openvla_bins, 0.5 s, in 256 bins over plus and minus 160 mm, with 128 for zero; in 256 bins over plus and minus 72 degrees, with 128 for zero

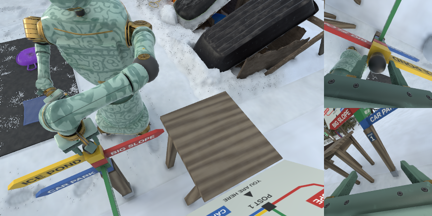R -569 14 1031, 65 75 -12, -76 64 -10, 110. L -258 136 616, -1 56 83, -80 49 -34, 53. Base. Camera 1565, 1 -56 -83

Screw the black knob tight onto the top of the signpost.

128 128 128 128 128 128 255 128 128 128 129 68 40 123 128 128 128
